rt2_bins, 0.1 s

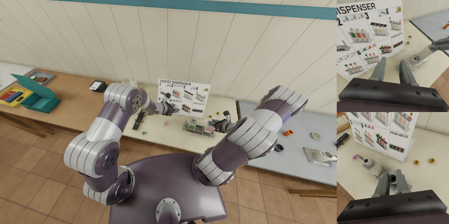R 360 -374 1008, 68 23 -69, 33 -94 1, 22. L 470 -125 1077, 38 -69 -61, -88 -48 0, 37. Base. Camera 13 -12 1709, 56 -8 -82, -14 -99 0

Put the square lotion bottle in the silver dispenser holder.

0 128 128 126 130 128 130 255 128 128 128 128 128 128 153 128 128 128
